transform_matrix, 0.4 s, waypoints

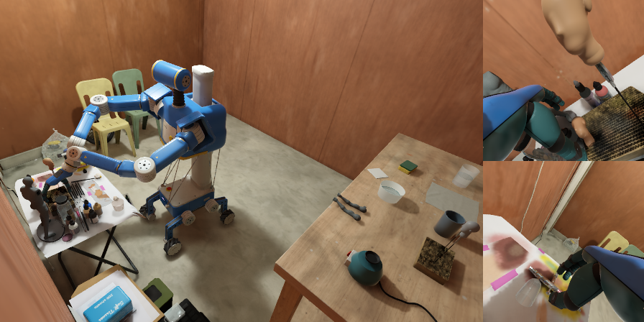R 640 -221 52, 11 -2 -99, 8 -100 3, 36, tips 15 21 124, 24 72 126, 6 72 126. L 753 76 110, 13 4 -99, -96 -24 -14, 90, tips 15 6 124, 21 -99 125, 4 -99 125. Base. Camera 760 1289 1085, -57 -57 -59, -76 64 11
right matrix: 0.991 0.075 0.106 0.640 0.078 -0.997 -0.022 -0.221 0.104 0.030 -0.994 0.052; gripper: 0.036; thumb: 0.015 0.021 0.124; index: 0.024 0.072 0.126; middle: 0.006 0.072 0.126
left matrix: 0.242 -0.961 0.135 0.753 -0.970 -0.239 0.038 0.076 -0.004 -0.140 -0.990 0.110; gripper: 0.090; thumb: 0.015 0.006 0.124; index: 0.021 -0.099 0.125; middle: 0.004 -0.099 0.125
base: 0.000 0.000 0.000

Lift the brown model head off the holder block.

right matrix: 0.990 0.083 0.114 0.643 0.086 -0.996 -0.023 -0.222 0.111 0.033 -0.993 0.026
left matrix: 0.205 -0.970 0.134 0.761 -0.979 -0.203 0.034 0.077 -0.006 -0.138 -0.990 0.072
